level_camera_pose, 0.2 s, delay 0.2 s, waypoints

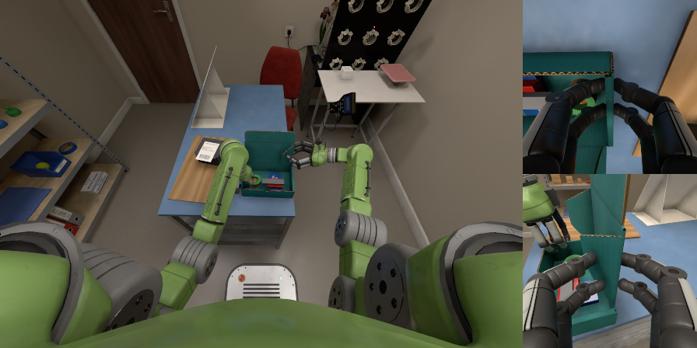R 124 582 471, -90 33 29, 29 -4 96, 23, tips 19 -22 143, 18 17 142, -18 18 142, -18 -14 141. L -82 667 385, 1 98 17, -100 0 9, 2, tips 19 8 145, 18 -10 145, -18 -9 145, -18 10 146. Base. Head 0 57. Camera 1569, 0 84 54, 100 0 0
R531646368410533529529496596023t500500500i500500500m500500500r500500500 L479667346501598517400500509002t500500500i500500500m500500500r500500500 B500500500 E500500

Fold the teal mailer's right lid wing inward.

R533645370409530529525483595050t499486504i500513504m500512505r500485505 L480667346502599517400500510000t500471480i500542468m500539471r500455465 E498500
